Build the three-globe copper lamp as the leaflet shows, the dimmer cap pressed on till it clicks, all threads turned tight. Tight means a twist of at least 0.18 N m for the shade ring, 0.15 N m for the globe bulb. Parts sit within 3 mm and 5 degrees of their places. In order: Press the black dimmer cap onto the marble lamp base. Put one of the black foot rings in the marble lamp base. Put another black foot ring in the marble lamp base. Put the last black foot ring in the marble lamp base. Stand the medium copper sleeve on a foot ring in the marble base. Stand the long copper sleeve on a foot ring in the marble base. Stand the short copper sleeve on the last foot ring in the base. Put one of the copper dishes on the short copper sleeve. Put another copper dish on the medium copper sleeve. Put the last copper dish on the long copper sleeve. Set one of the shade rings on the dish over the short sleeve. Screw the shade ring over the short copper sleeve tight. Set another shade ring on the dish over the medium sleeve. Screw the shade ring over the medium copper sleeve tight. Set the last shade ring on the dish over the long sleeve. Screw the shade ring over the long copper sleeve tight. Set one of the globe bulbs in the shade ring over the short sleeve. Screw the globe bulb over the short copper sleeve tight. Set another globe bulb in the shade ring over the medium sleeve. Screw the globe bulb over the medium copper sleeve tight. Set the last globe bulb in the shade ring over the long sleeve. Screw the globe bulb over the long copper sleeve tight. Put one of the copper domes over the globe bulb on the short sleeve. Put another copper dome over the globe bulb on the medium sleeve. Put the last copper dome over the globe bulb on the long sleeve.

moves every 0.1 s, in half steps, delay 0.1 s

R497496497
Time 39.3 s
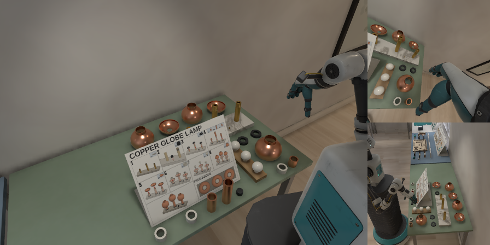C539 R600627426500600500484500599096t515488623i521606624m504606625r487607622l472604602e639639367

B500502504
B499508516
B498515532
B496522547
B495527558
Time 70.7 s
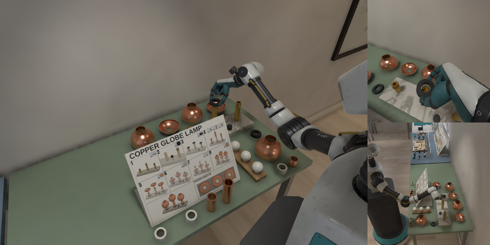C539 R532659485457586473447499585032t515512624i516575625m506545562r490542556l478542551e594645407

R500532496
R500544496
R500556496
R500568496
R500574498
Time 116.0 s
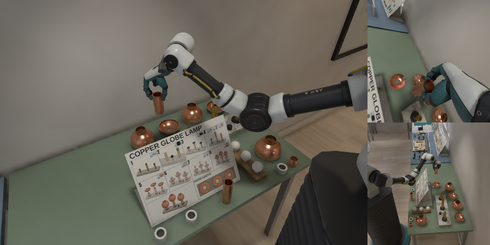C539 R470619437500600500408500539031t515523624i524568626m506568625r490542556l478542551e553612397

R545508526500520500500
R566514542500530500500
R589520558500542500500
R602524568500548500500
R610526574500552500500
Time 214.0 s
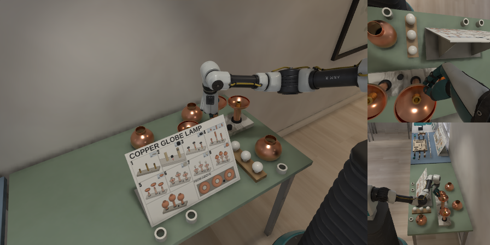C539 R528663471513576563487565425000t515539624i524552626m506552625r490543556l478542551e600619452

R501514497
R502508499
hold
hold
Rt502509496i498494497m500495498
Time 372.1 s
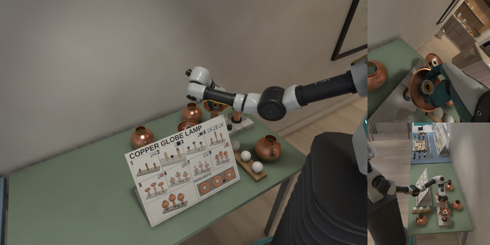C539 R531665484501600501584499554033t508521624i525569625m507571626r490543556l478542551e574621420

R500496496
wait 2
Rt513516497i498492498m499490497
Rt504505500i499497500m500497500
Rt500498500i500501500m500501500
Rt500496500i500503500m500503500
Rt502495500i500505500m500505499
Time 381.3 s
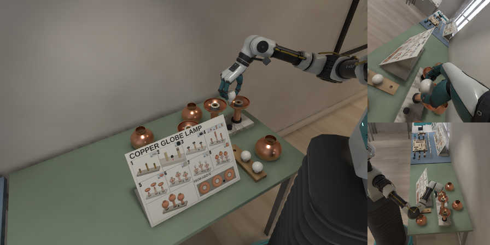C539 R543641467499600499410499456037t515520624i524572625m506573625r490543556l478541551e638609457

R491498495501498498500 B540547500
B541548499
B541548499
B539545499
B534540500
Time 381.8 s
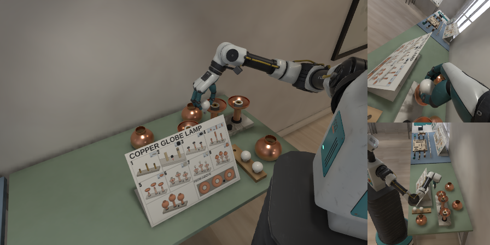C539 R513641451500600500411500455037t515520624i524572625m506573625r490543556l478541551e611609441

B528533500
B521524500
B512514500
hold
hold
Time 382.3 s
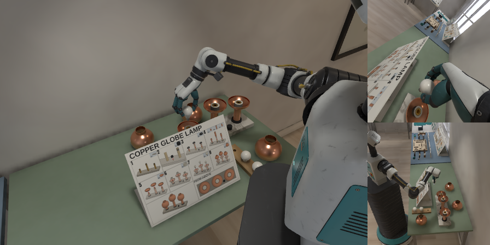C539 R497641442500600500411500455037t515520624i524572625m506573625r490543556l478541551e594608432

hold
hold
hold
hold
Rt500514498
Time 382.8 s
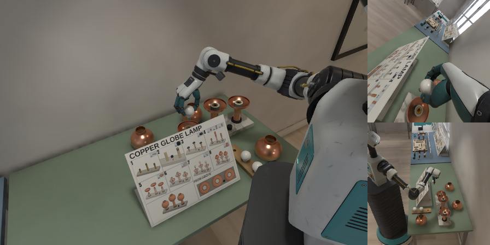C539 R499641443500600499411500455037t515520624i524572625m506573625r490543556l478541551e593609432

hold
hold
hold
hold
R497506505500496500500
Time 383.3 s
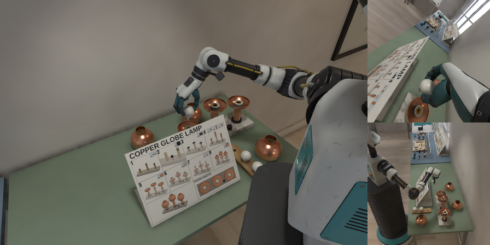C539 R499641443500600499411500455037t514520624i524572625m506573625r490543556l478541551e593609432

R496518520500490500500
R494540546500482500500
R491558568502474501500
R492570575503470499500
R495574574501468498500
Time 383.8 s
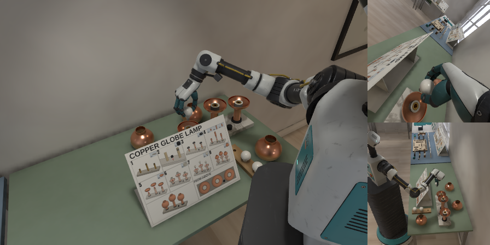C539 R498650453499600500418499443037t514520624i524572625m506573625r490543556l478541551e584616429

R499572561501472498500
R504566543502478501500
R507552524503486499500
R508538511
R504520500
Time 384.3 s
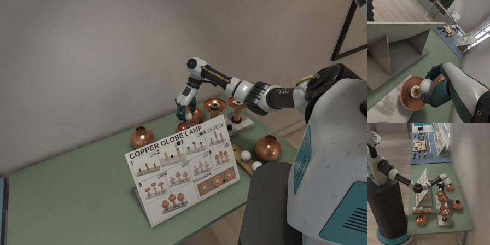C539 R498667466500600499430500429037t514520624i524572625m506573625r490543556l478541551e564619425

hold
R501498498
hold
hold
hold
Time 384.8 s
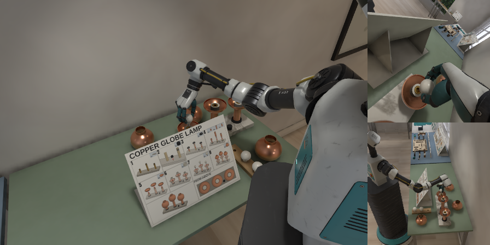C539 R498669466501600500430500429037t514520624i524572625m506573625r490543556l478541551e562619424

hold
R503494495
hold
Rt502514497
R502494496
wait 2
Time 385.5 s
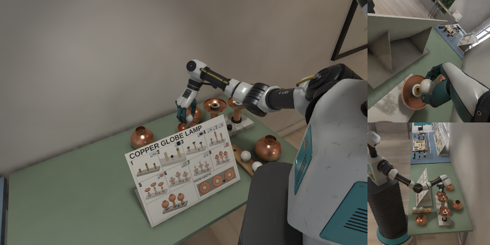C539 R498669466501600500430500429037t515520624i524572625m506573625r490543556l478541551e563619424

R502506496t502517497i499492498m500492498
R503514495501498503500t502520495i499490497m499490497
R503518495501492503500t502521495
R502516496500486500500t502522495i499489498m500489497
R500514496500484500500
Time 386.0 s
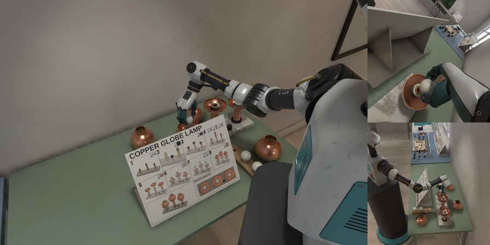C539 R498672466500600500431500428036t515520624i524572625m505572625r490543556l478541551e562620424

R500512496500486500500
hold
hold
hold
R501500498501526498500
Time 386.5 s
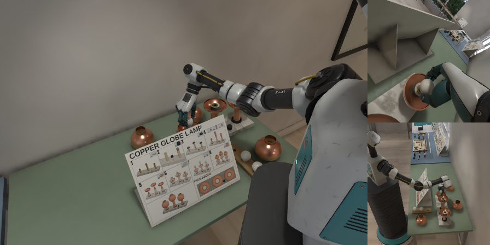C539 R498674466500600500438500422036t516520624i525571625m506571625r490543556l478541551e557618423

R501500498501554498500
R503500499502580501500
R503500499502592501500t500523494
R502500496500598500500
R501500498499596502500
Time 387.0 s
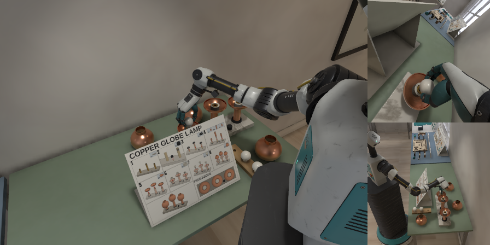C539 R498674466500600501410501457036t516520624i525571625m506572625r490543556l478541551e575624423

R501500498499594502500
R501500498500592500500
R499500497500594500500
R501500498500594500500
R501500498502592501500
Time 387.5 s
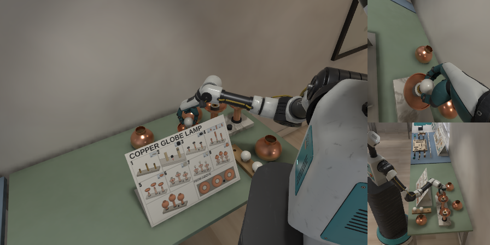C539 R498674466500600500406500534036t515521624i525571625m506572625r490543556l478541551e589630417

R501500498501582498500t502521495
R501500498501556498500t501510498i499495499m500495499
Rt500499500i500501500m500501500
R501500498501490498500t500498500i500503500m500502500
R501500498500460500500t500496500i500504500m500504500
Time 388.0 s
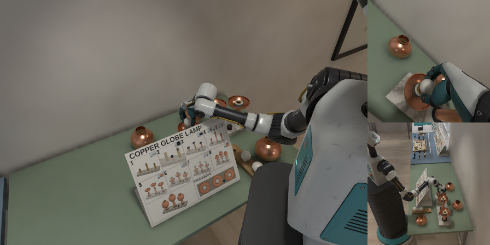C539 R498674466499600500438499578038t515519624i525572625m506573625r490543556l478541551e583639406

R501496498500434500500t500495500i500507500m500506500r500499502l500499501
R502494496500416500500i499505500r500499504l501497503
R500492496500408500500t500498500m500502500r500497505l501498505
R499492497499408502500r500499506
R496492498499408502500t500501500
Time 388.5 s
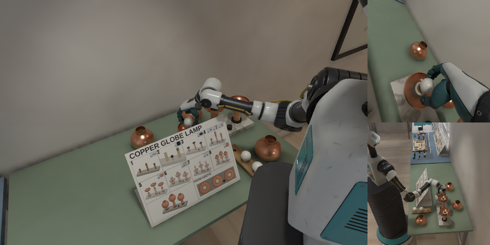C539 R499675466501600500406501535050t515514624i524579625m506579625r490541560l479539554e589631416

R499494497499408502500r499501503l500500502
R499492497499406502500r500500502
R499492497499404502500r500500502l500500502
R497492496499404502500t500505500i500495500m500495500l500500502
R498494495500414500500r500500501
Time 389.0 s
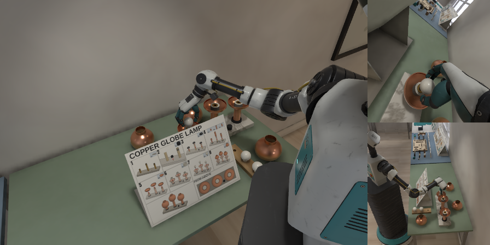C539 R498675466500600501409500459049t515515624i524579625m506579625r490541565l479539558e576624423

R498492495500432500500i500495500m500495500
R501492494500462500500t500504500i500495500m500495500
R503494495501494498500t500499500i500495500m500495500
R504496497501530498500t500501500i500499500m500499500
R504496497501558498500t501510498i499497499m500497498r500500499l501500499
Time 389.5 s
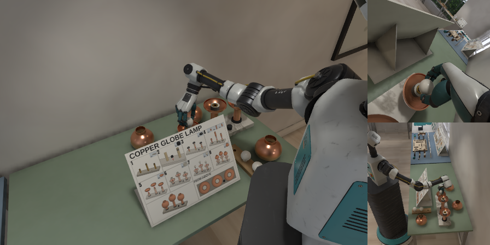C539 R498674466499600500437499423039t515517625i524572626m506572626r490541566l478539559e558618423

R504496500501580498500t502520496i499493498m500493497r500500497l501500497
R504496497500592500500t502523495i498490498m500490497
R502496496501598503500m500489497r500500497l501500497
R500494496501596503500i498488498m499488497r500500497l501500498
R500494496502594501500t503520495l500500498
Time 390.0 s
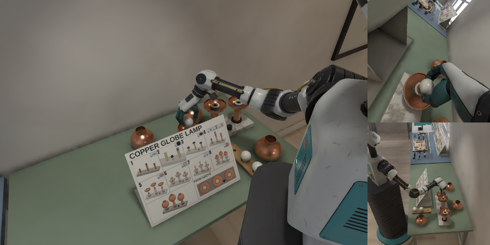C539 R498674466501600500403501476036t514521624i524572625m507573625r490541563l479539556e581625422

R499496497500592500500r500500497l500500498
R499496497500594500500
R499496497502594501500r500500497l500501498
R501494498502588501500
R501494498502580501500t502518496i499490498m500490497
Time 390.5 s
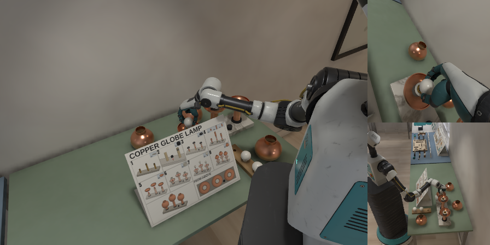C539 R498674466500600499414500551036t515520624i524572626m506572625r491540559l479539553e588633413

R499494497501552498500t501507499i500496499m500496499r500500501
R499494497501520498500t500499500i500501500m500501500l500499501
R501496498501482498500t500497500i500503500m500503500
R501496498502452501500t500496500i500504500m500504500
R501496498502430501500t500495500i500506500m500506500r500500502l500500502
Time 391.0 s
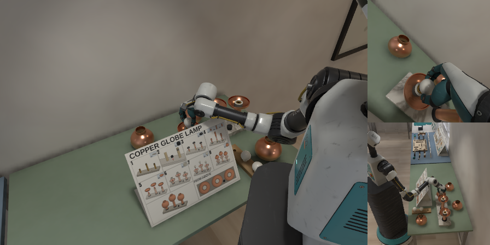C539 R498674466500600500435500576040t515518624i524574626m506574626r491540559l479539553e583639407

R501496498500416500500t500497500i500504500m500504500
R501496498500408500500l500501504
R499494497499408502500m501500500r500500502l500500503
R499494497499408502500l500500503
R499494497500408500500r499500502
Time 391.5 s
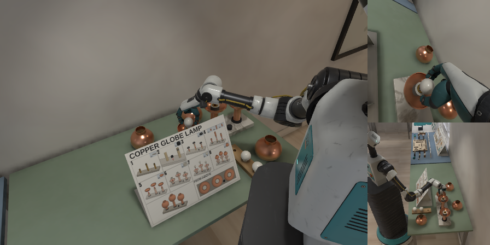C539 R498674466500600500402500517049t515514624i524579626m506579626r491540561l478539557e589628419

R499496497500404500500t500501500r499500502l501500502
R497496496500404500500r500500502
R497496496499406502500t500505500i500495500m500494500r500500503
R497494496499416502500
R500494496498436499500t500505500i500494500m500494500
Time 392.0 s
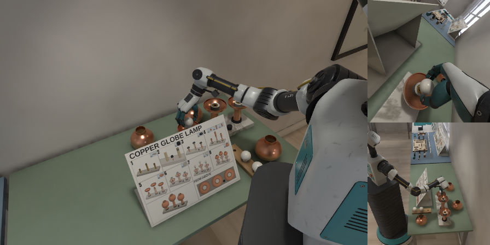C539 R498674466500600501418500442047t515516624i524578626m507577626r490540565l479539559e569623423

Rt500504500i500494500m500494500
R503496495501502498500t500499500i500494500m500497500
R504496497503536499500t500507499i499497499m500497499r500500499
R505496498503564499500t501517497i499495498m500495497r500500497l500500498
R505496498500584500500t503525494i499491497m499491496
